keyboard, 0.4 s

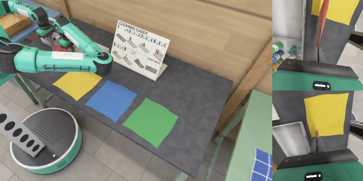R -418 816 942, -1 100 0, -52 -1 -85, 2. L -587 815 1048, 0 100 -1, -53 -1 -85, 3. Base. Camera 1008, 0 79 61, 100 0 0

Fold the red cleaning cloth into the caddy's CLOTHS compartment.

R> d3 r1 L> d3 r1 s1
